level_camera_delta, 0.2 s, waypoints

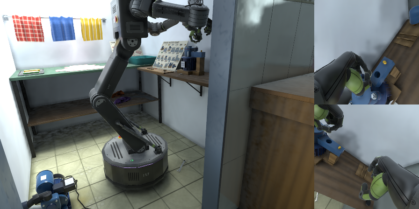R 311 -22 1327, 0 100 0, 87 0 50, 23, tips 17 21 106, 17 73 107, 6 44 74, -10 40 66, -21 39 60. L 303 21 1559, -1 100 0, -99 -1 -12, 0, tips 18 -35 106, 19 -53 108, 6 -44 69, -9 -41 61, -21 -40 55. Base. Camera 1027, -1 32 95, 100 3 0

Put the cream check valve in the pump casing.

R500500500500500500501t500500500i500501500m500500500r500500500l500500500 L507522493500501500501t500498499i500502499m500500500r500500500l501500500
